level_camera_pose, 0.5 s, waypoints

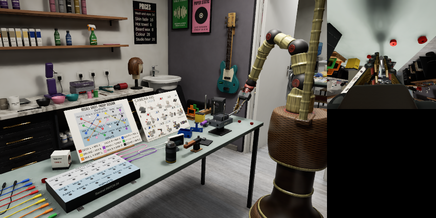R 582 540 1859, -52 73 -44, 71 9 -70, 13. Base. Camera 629, 0 27 96, 100 1 0
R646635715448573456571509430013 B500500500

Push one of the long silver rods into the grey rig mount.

R639638705445564447570501429007
